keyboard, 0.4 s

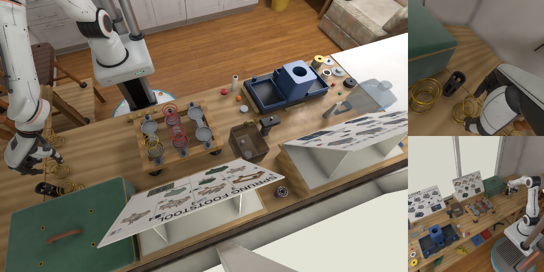R -639 702 236, -2 100 0, -83 -2 -56, 35, tips 22 26 177, 21 103 178, 9 62 99, -14 57 88, -30 57 79. Base. Camera 798, -2 89 46, 100 2 0

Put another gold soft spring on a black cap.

> d47 r36 w20 x15 thumb -1 1 -1 middle 0 0 -5 ring 0 1 -5 little -1 1 -4
